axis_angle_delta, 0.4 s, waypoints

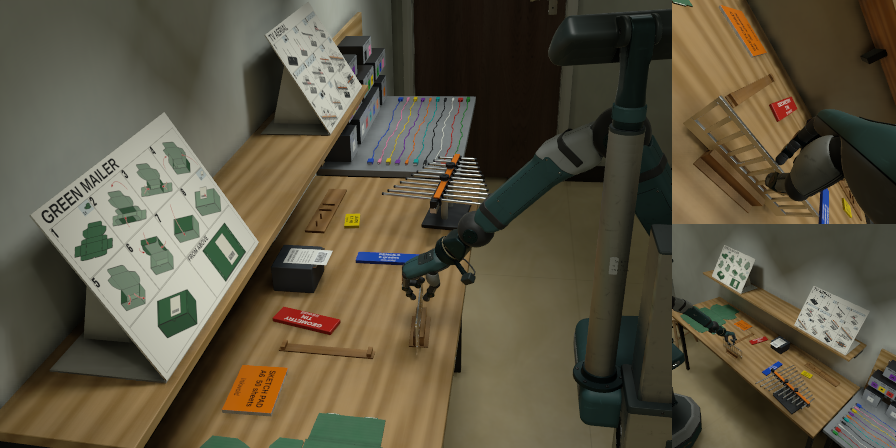R 221 534 101, 27 6 -96, -3 100 5, 6, tips 15 31 124, 16 61 125, 6 44 75. Base. Camera -1210 341 1025, 86 23 -45, 22 -97 -7

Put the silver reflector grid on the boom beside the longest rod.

position: 0.0 0.0 0.0; rotation: 0.45 0.69 -0.57 0.2; gripper: 0.0; thumb: 0.0 0.5 0.0; index: 0.0 -0.4 0.0; middle: 0.0 0.0 -0.1
base: -0.1 0.0 0.0
